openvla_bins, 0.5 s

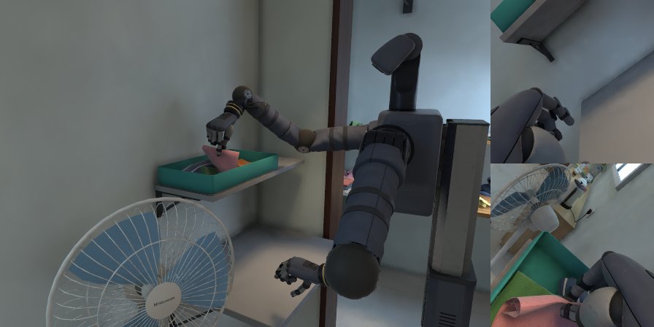R -86 -39 1190, -16 97 17, -55 6 -84, 0, tips 14 40 125, 19 53 126, 6 45 63, -10 43 56, -22 42 51. L 120 354 1045, -49 73 48, 68 66 -31, 33, tips 14 -14 125, 15 -80 125, 7 -44 74, -10 -40 66, -22 -39 59. Base. Camera 1419, 0 -98 -21

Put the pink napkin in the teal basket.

119 147 116 142 128 119 0 128 128 128 128 128 128 128 128 128 128 128 128 128 128 128 128 128 128 128 128 128 88 128 128 128 128 128 128 128 128 128 128 128 128 128 128 128 128 128 128
